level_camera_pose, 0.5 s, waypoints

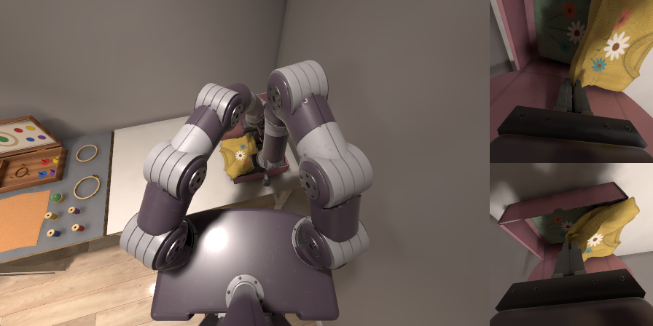R 58 714 399, -13 87 47, -97 0 -25, 4. L 30 717 534, -4 98 20, -97 1 -24, 8. Base. Head 0 62. Camera 1647, 0 88 47, 100 0 0
R514678350487587547403500475004 L508679384496598520403501476008 B500500500 E500500

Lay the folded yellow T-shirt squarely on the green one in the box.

R526691353485587548403497475000 L519692387496598522403501476005
